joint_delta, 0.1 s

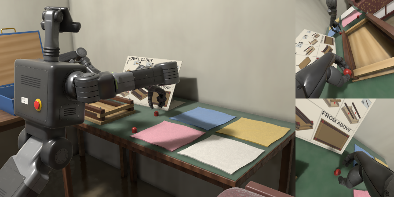R joints 104 30 -103 97 -125 76 -90, 592 -115 818, 0 0 -100, 97 -26 0, 39, tips 15 20 124, 24 74 125, 7 74 125, -10 40 66, -21 39 59. L joints 89 56 -70 68 115 -84 -69, 557 348 863, 0 0 -100, -17 98 0, 15, tips 15 -31 124, 24 -61 125, 7 -61 125, -11 -43 56, -22 -42 51. Torso joints 181. Base. Camera -675 -1132 1349, 73 62 -29, 64 -77 -3

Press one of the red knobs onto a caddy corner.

R500498500496501499498501t499500500i500501500m500500500r500500500l500500500 L488496498494498507491486t503473489i497514494m499514494r500500500l501501501 B500500500
